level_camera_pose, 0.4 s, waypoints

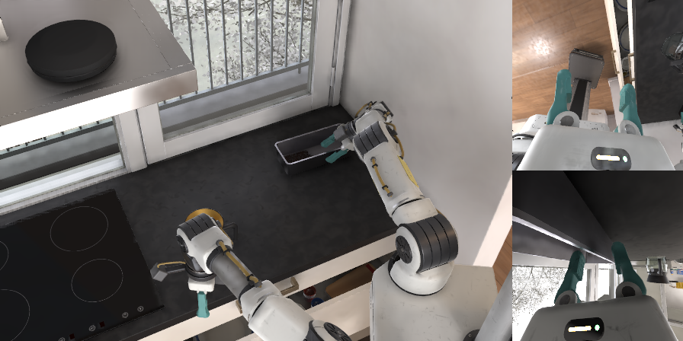R 203 1290 1296, -67 74 1, 22 21 -95, 40. L -112 1069 668, 0 100 0, 11 0 99, 72. Camera 1355, -1 73 69, 100 1 0
R551822574433574501522521405040 L472767417500600500511500599072

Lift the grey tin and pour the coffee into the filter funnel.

R549828574433574501521521405040
